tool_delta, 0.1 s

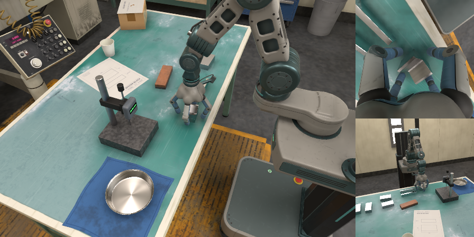R 32 737 697, 0 100 0, -29 0 -96, 83, tips 0 -51 157, 52 0 157, 0 51 157, -51 0 157. Camera 1511, -2 74 67, 100 3 0

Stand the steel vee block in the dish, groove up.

R500500500500500500497t500506500i494500500m500494500r506500500
